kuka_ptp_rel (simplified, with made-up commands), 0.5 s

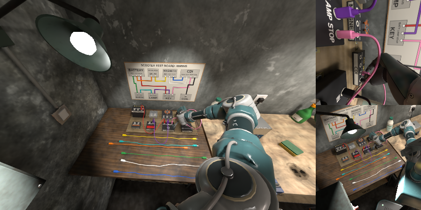R joints 60 76 -106 84 3 -53 68, 449 -630 66, -12 -74 -66, 98 -21 6, 0, tips 13 38 124, 16 58 126, 7 45 63, -10 43 55, -22 42 50. Torso joints 838. Base. Camera 117 -59 717, 58 -47 -66, -63 -77 0

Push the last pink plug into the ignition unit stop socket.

PTP_REL {A1 -2.53, A2 -1.65, A3 -0.31, A4 -3.25, A5 -1.75, A6 1.70, A7 3.43}
GRIP(0.4)
SET_thumb({thumb_x 0.6, thumb_y 1.2, thumb_z -1.1})
SET_index({index_x 1.0, index_y -0.9, index_z -1.0})
SET_base({forward 0.2, left 0.1, turn_left 0.11})
